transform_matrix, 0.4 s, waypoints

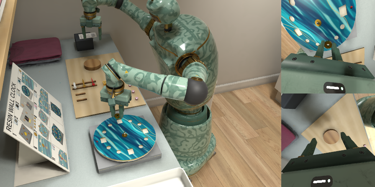R 502 -320 163, 1 0 -100, -92 40 -1, 80. L 515 322 111, -1 -1 -100, 82 -58 -1, 24. Base. Camera 676 1110 820, -25 -76 -60, -95 31 1
right matrix: -0.399 -0.917 0.010 0.502 -0.917 0.399 0.001 -0.320 -0.005 -0.009 -1.000 0.163; gripper: 0.080
left matrix: 0.577 0.816 -0.013 0.515 0.816 -0.577 -0.007 0.322 -0.013 -0.007 -1.000 0.111; gripper: 0.024
base: 0.000 0.000 0.000

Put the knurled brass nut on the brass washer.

right matrix: -0.399 -0.917 0.011 0.502 -0.917 0.399 0.000 -0.321 -0.005 -0.010 -1.000 0.163
left matrix: 0.477 0.879 -0.015 0.504 0.879 -0.477 -0.001 0.384 -0.007 -0.012 -1.000 0.098; gripper: 0.014
